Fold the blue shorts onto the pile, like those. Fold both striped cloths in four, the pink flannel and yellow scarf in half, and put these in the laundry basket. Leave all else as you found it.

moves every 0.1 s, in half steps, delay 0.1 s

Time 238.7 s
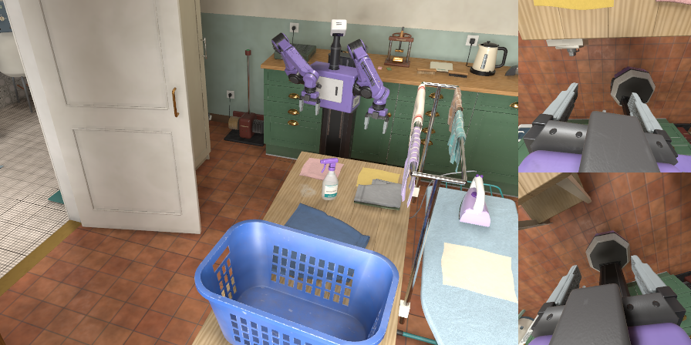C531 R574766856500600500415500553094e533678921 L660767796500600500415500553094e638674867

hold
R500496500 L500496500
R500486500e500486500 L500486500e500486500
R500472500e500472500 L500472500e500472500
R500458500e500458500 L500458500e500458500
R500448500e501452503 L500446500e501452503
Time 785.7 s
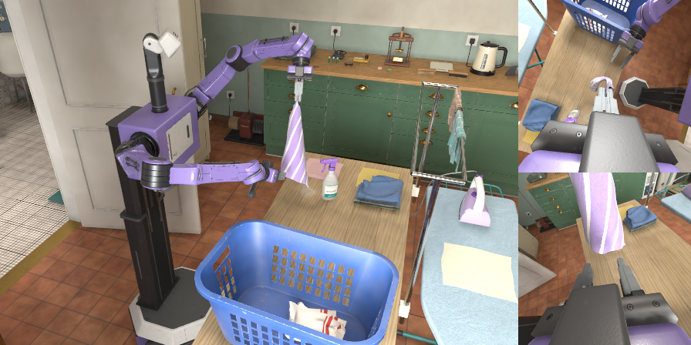C531 R517723613546550573585500447046e421672534 L537660645492586450401500517002e477640719

hold
hold
hold
hold
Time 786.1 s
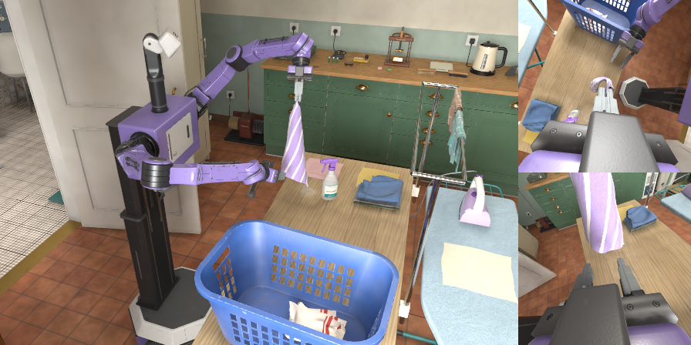C531 R517723613546550573585500447046e421672534 L537660645492586450401500517002e477640719

hold
hold
hold
hold
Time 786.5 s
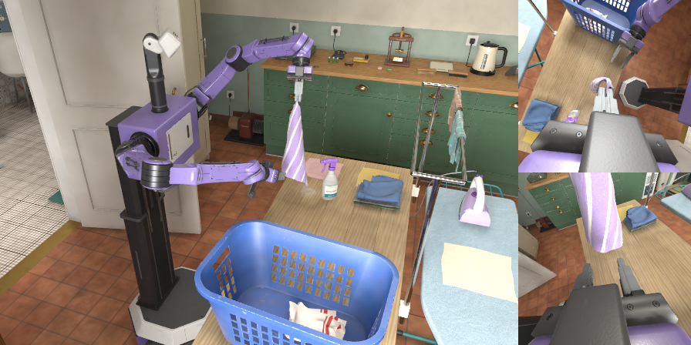C531 R517723613546550573585500447046e421672534 L537660645492586450401500517002e477640719

hold
hold
hold
hold
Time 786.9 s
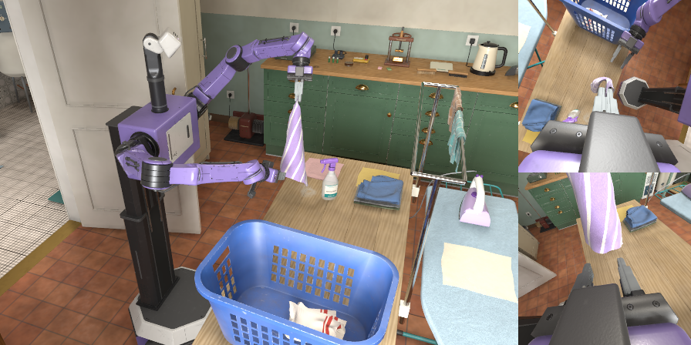C531 R517723613546550573585500447046e421672534 L537660645492586450401500517002e477640719

hold
hold
hold
hold
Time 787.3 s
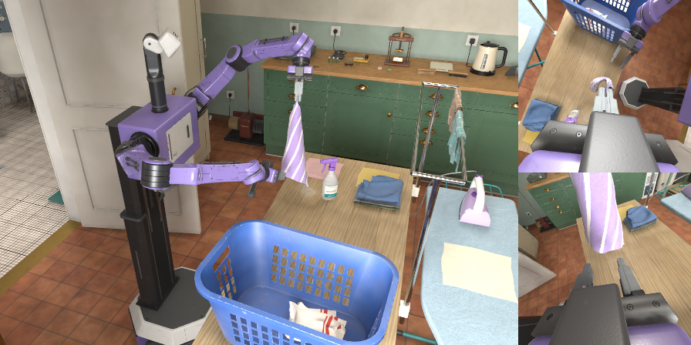C531 R517723613546550573585500447046e421672534 L537660645492586450401500517002e477640719

hold
hold
hold
hold
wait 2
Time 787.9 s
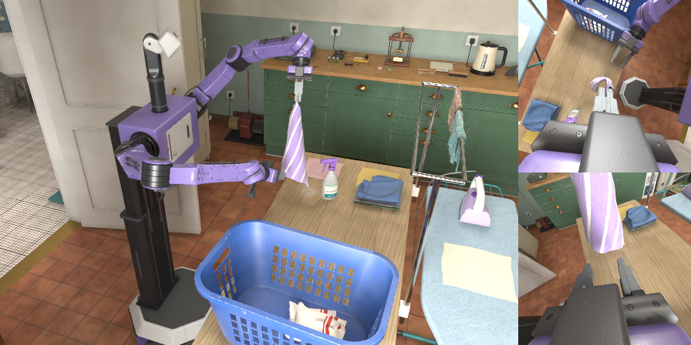C531 R517723613546550573585500447046e421672534 L537660645492586450401500517002e477640719

hold
hold
hold
hold
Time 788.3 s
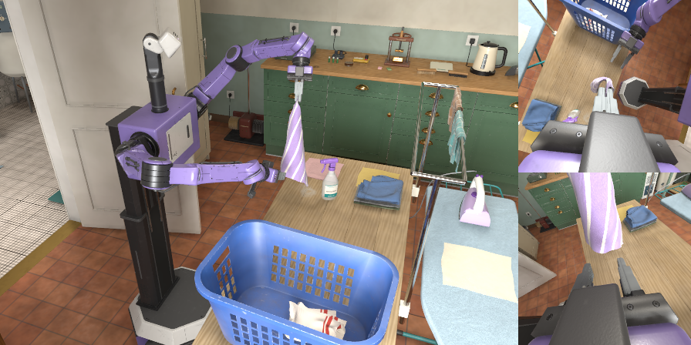C531 R517723613546550573585500447046e421672534 L537660645492586450401500517002e477640719

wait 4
R497502503500502500500 L497498501500488500500
R496502505503506499500 L497498501500476500500
R492502507503508499500 L495498502500468500500
R490502507501510498497 L495498502500466500500
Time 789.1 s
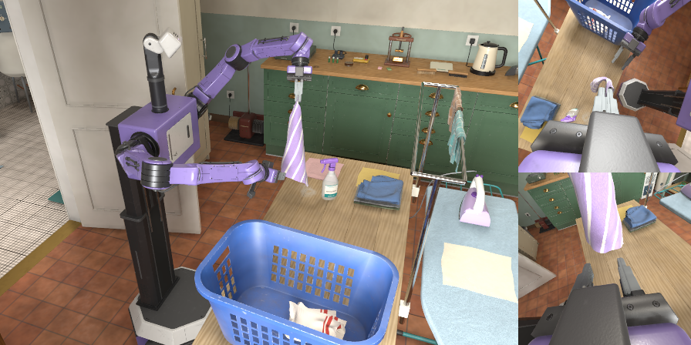C531 R517723614548549573583500445046e420672534 L537660645496586450400500507002e474638721

R490504507501510498500 L496498500500464500500
R493504506503510499500 L497500501500462500500
R495504506503508499500 L497500501500462500500
R494504508502508496500 L496500500500462500500
